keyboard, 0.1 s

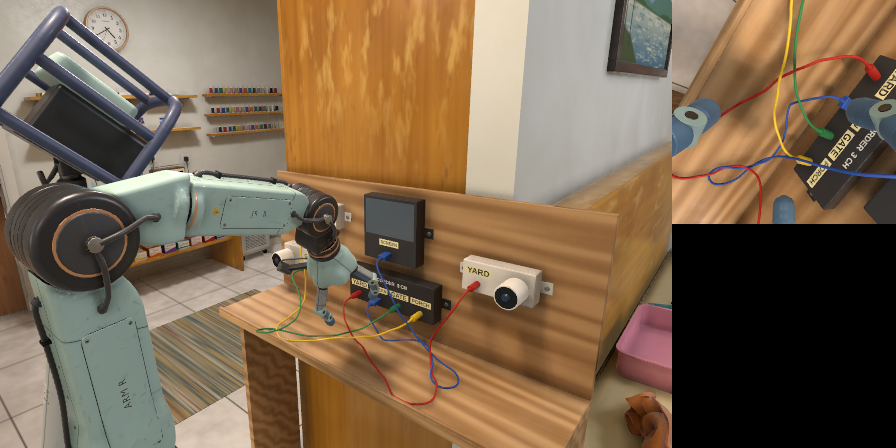R 6 383 816, 22 85 47, 52 -52 68, 96, tips 0 -56 146, 48 28 147, -49 28 147. Base. Camera 1393, -1 27 96, 100 3 0

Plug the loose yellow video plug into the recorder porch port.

> a15 r10 s3 i1 q2 l2
